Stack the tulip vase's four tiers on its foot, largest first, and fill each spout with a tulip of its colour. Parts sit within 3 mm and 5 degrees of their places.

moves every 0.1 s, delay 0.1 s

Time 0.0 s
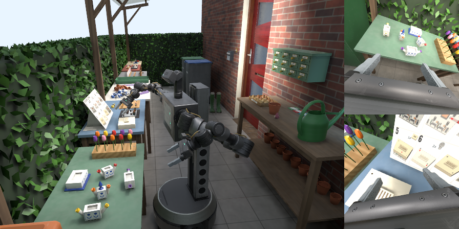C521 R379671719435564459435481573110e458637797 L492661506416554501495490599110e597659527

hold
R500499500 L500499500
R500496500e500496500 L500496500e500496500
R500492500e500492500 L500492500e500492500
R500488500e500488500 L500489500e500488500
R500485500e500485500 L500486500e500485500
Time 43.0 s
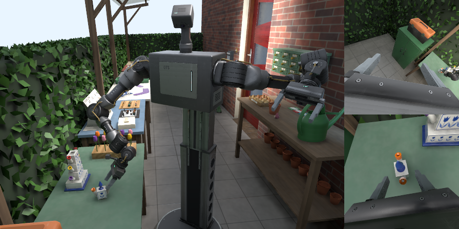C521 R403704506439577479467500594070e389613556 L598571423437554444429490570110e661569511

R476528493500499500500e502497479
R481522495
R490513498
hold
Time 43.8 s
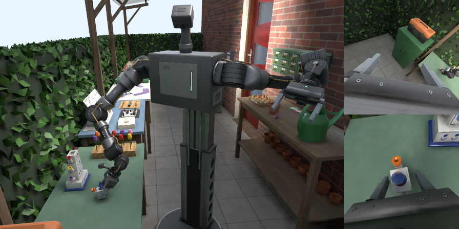C521 R394715504440577478466500594070e391612547 L598571423437554444429490570110e661569511

R500500500500500500460
R500500500500500500460
R500500500500500500460
R500500500500500500460
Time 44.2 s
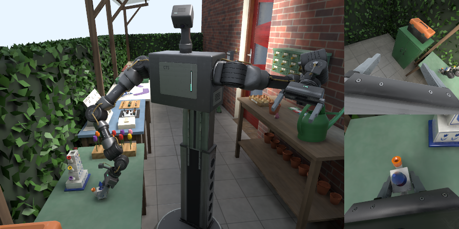C521 R394715503440577478466500594040e391612547 L598571423437554444429490570110e661569511

R500500500500500500490
R499492500500500500490
R499479500500500500490
R495464503500499498500
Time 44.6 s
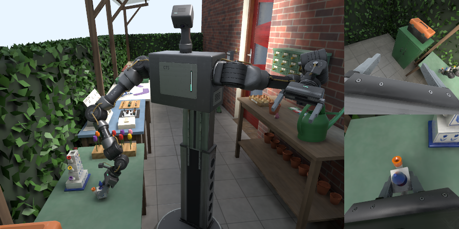C521 R394713504440577479466500594039e390612547 L598571423437554444429490570110e661569511

R491455509502496495500
R483452516504492493500
R477453521505487491500
R475457524504484491500
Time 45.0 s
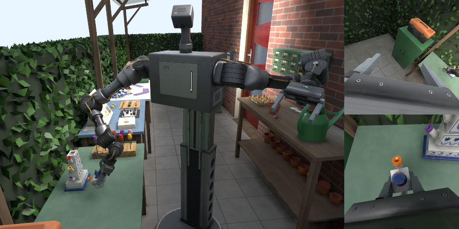C521 R389696508447581477459499591039e381602558 L598571423437554444429490570110e661569511

R477460527504482493500
R480464527503481495500
R482467526502480497500
R483470525501480498500
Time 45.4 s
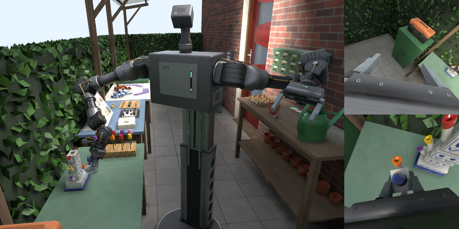C521 R380681517461587470438499579039e370581576 L598571423437554444429490570110e661569511

R484472524500480499500
R485474524500480500500
R487477523499480500500
R488478522498479501500
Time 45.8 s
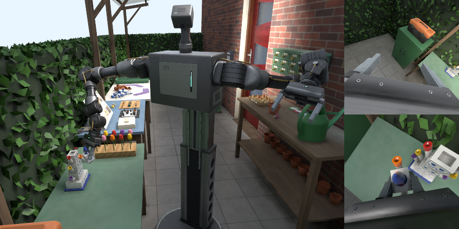C521 R374670527471588461419499559039e370568596 L598571423437554444429490570110e661569511

R489479521497480501500
R490480521497480501500
R490481520496480501500
R491482519495480501500
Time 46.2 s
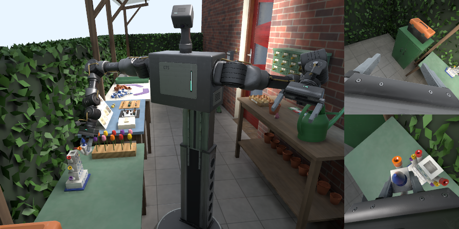C521 R369662535483586452406500534039e375558613 L598571423437554444429490570110e661569511

R492483518494481501500
R493484517493481501500
R494486516493482501500
R496488513493484501500
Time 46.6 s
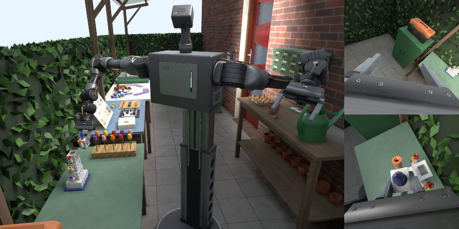C521 R366655542496581442400501508039e381552623 L598571423437554444429490570110e661569511

R497491510494488500500
R499494506496492500500
hold
hold
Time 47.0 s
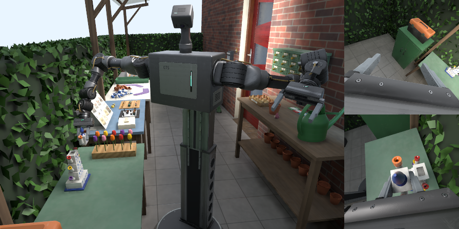C521 R365652546505577436400500493039e383550626 L598571423437554444429490570110e661569511

R500500500
hold
R498500499
R489501494
R477503488
R467506483500499500500
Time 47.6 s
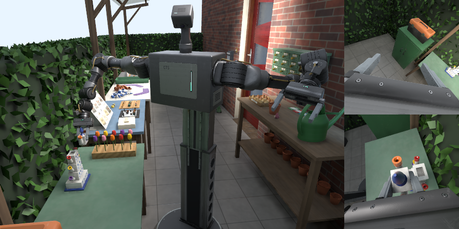C521 R363652545505577436400500493039e383551625 L598571423437554444429490570110e661569511

R463509481
R470516484
R480521490
R491520496
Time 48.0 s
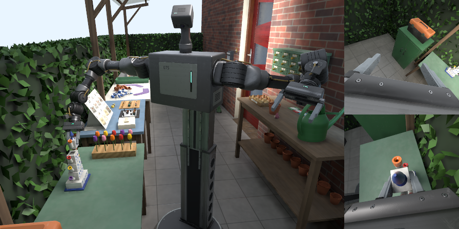C521 R351656538506577436400501492039e377556616 L598571423437554444429490570110e661569511

R497514499
R500511501
R501509501
R500506500
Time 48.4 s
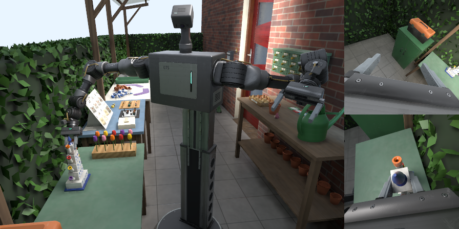C521 R348663537505577436400500492039e375560611 L598571423437554444429490570110e661569511

hold
hold
hold
hold
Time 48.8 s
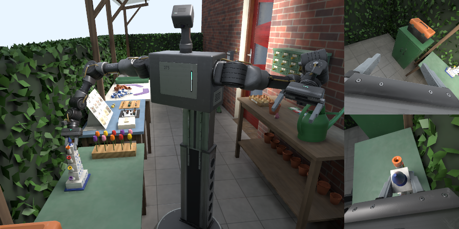C521 R348664537505577436400500492039e374560610 L598571423437554444429490570110e661569511

R500502500500500499524
hold
hold
hold
hold
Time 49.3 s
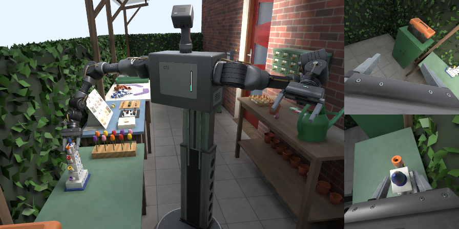C521 R348665537505577436400501492063e374561610 L598571423437554444429490570110e661569511

hold
R501493504
R500484510
R499474517
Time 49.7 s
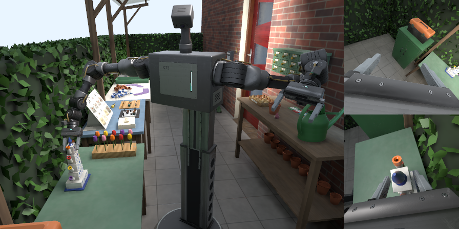C521 R348663538505577436400501492063e374560610 L598571423437554444429490570110e661569511

R499467522
R499463526
R499464530e522484532 Le500499500
R499470530
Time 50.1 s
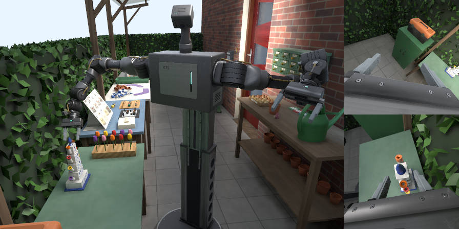C521 R347650547505577436400500492063e380553620 L598571423437554444429490570110e661569511

R499478525
R499487517
R499494507
hold
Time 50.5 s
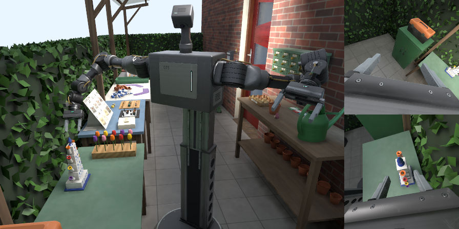C521 R347642556505577436400500492063e386549629 L598571423437554444429490570110e661568511

hold
hold
B500500499
B500500489
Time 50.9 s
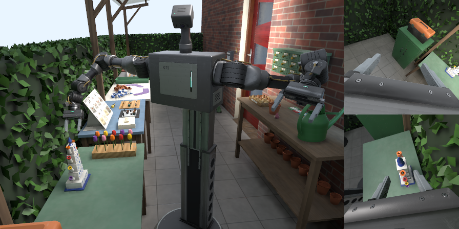C521 R347642556505577436400501492063e386549630 L598571423437554444429490570110e661568511

B500500472
R500500502 L499500499 B500500454
B500500442
R500500502 L498500500 B500500439
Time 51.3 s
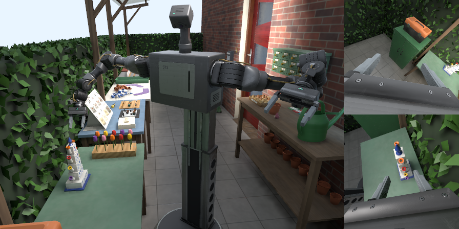C521 R348642572500577436400501501063e392549639 L586571417432554450436490576110e658568501

B500500443
L500500500 B500500456
B500500475
R500500498 L502500500
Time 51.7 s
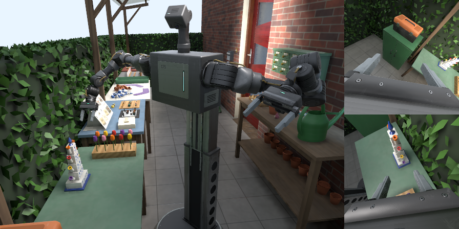C521 R354642598490577436401501516063e409549659 L565571409426554460448490585110e649568480

R499500497 L502500500
hold
hold
hold
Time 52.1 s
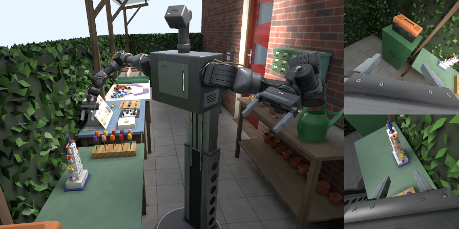C521 R354642598490577437401501517063e410549660 L565571409425554461448490585110e648568478

R502508505500505500487
R504516509499510500500
R509524515499515500500
R513526518499517501500
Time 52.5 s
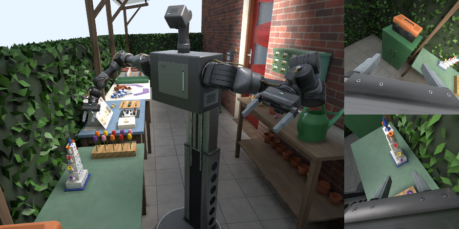C521 R355646600484576437403501525051e411549661 L565571409425554461448490585110e648568478

R517526521499519501500
R521524522499519501500
R525521522499520501500e505499503
R529518523499520501500e499496499
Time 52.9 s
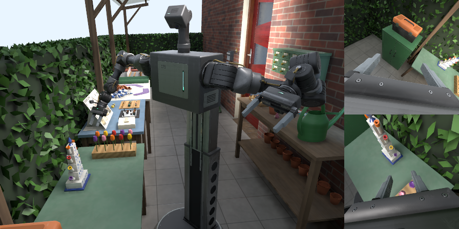C521 R361656609468575442413500548050e414549663 L565571409425554461448490585110e648568478

R534514525499520500500e493496495
R537512525499519500500e488499492
R540510526500519500500e483506488
R541509526500519501500
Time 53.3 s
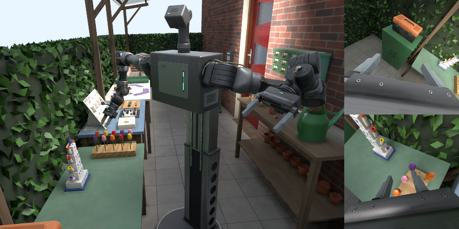C521 R375662619454575452429501570050e412548662 L565571409425554461448490585110e648568479

R543510527500520501500
R542512526500519500500
R533512522500515500500e489542486
R523511516500511500500
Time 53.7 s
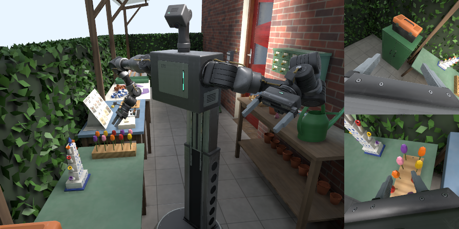C521 R391666630444575466449501586050e403559654 L565571409425554461448490585110e648568479

R518510512500508500500
R517509511500507500500e508522501
R517512512500507500500e515519507
R518521516501509500500e519524508
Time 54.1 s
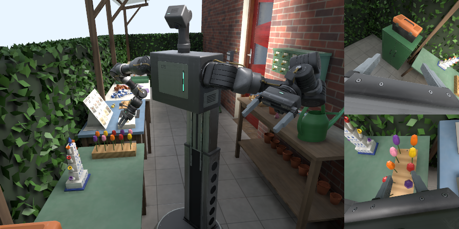C521 R399670636440575473460501591050e403570652 L565571409425554461448490585110e648568478

R516531515501509499500e519529505
R504535509501507499500e515525502
R492534502e510516501
R486528497e506512499
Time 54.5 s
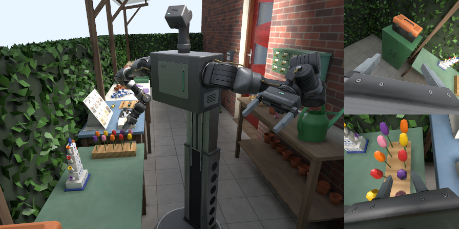C521 R402682640438576480469500595050e410580655 L566571409425554461448490585110e648568478

R487522497e503509498
R492512498
hold
hold
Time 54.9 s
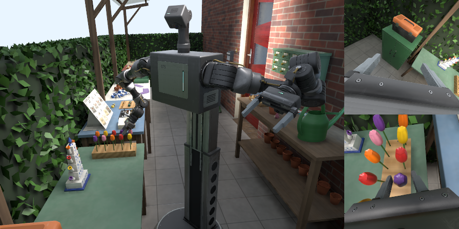C521 R398690639438576480470500595050e412584654 L565571409425554461448490585110e648568478

hold
hold
R501500499500501500500
R502500498499501500460
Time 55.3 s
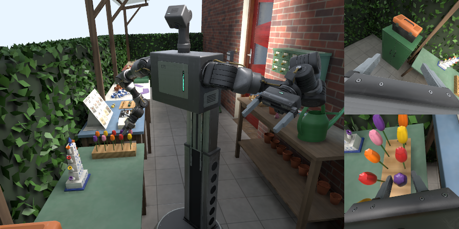C521 R398689639438576480470500595050e412584654 L565571409425554461448490585110e648568478

R502500498499501500460
R501500500500500500460
R500500500500500500465
R500500500
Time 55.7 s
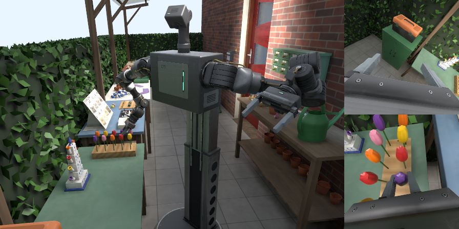C521 R399689639438576480471501596030e412584654 L565571409425554461448490585110e648568478

hold
R500498500
R500486500
R500472500
R500459500
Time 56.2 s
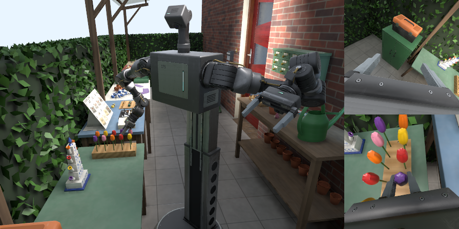C521 R399686639438576480471501596029e411583654 L565571409425554461448490585110e648568478

R498453498500500499500
R493448495498501497500
R488446491496502495500
R483447488494503493500
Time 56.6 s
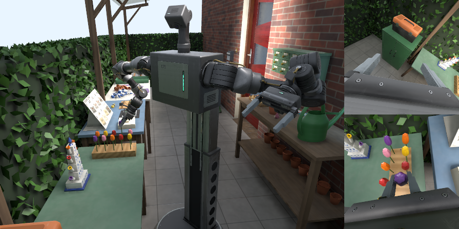C521 R398667638440578480472502596029e407567656 L565571409425554461448490585110e648568478

R479450485493504492500
R474453481492505491500
R471458477490506490500
R467468474487508490500
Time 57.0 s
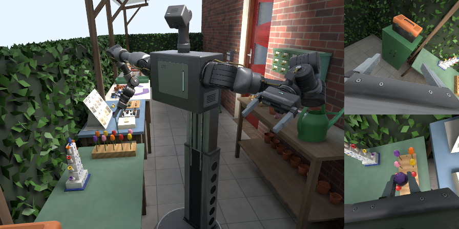C521 R389648631447582476479514597029e401538652 L565571409425554461448490585110e648568478

R464480471485509491500
R462496469485509492500
R461510469484510492500
R461523469484510493500
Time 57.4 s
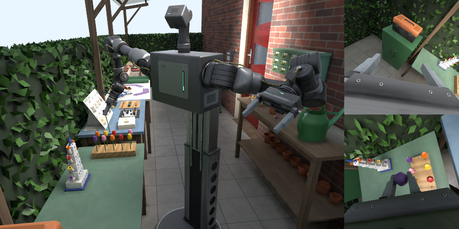C521 R375642619455582466493534594029e401522647 L566571409425554461448490585110e648568478

R462530470484511495500
R463533470485511497500
R463533470485512498500
R464534471486512499500
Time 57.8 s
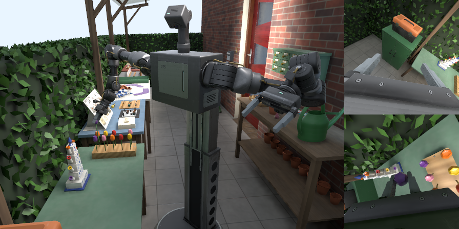C521 R360654607455577456509554584029e399536650 L565571409425554461448490585110e648568478

R464536473487513500500
R466538474489513501500
R470537476491513503500
R479531479494509503500
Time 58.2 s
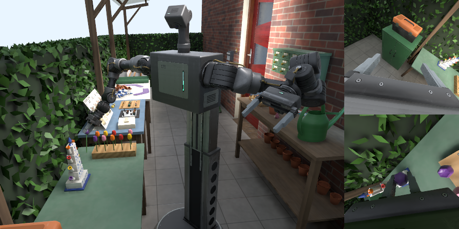C521 R347668595447570451523567570029e399559651 L565571409425554461448490585110e648568478

R488522482497506502500
R496511490
R500504496
hold
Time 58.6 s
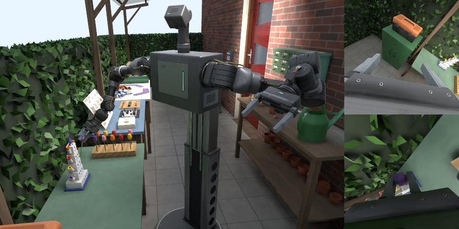C521 R342676589442566452527571566029e400575648 L565571409425554461448490585110e648568478

hold
hold
hold
R500502497499499500500
R501504494
